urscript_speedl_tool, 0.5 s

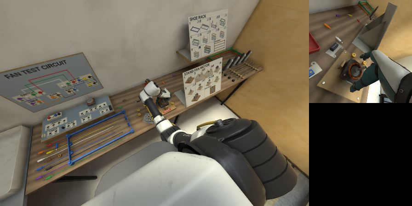R 68 661 498, 0 100 -1, 87 0 49, 96, tips 15 -11 123, 24 103 125, 6 105 126, -10 40 65, -21 39 60. Base. Head -29 55. Camera 1553, 0 82 57, 100 0 0

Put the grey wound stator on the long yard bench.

speedl(in_tool([-0.001, -0.001, 0.057, 0.00, 0.00, 0.00]), a=5)
rq_move(0)
set_thumb([0.000, 0.000, 0.000])
set_index([0.000, 0.000, 0.000])
set_middle([0.000, 0.000, 0.000])
set_ring([0.000, 0.000, 0.000])
set_little([0.000, 0.000, 0.000])
set_base([0.000, 0.000, 0.000])
set_head([0.00, 0.00])
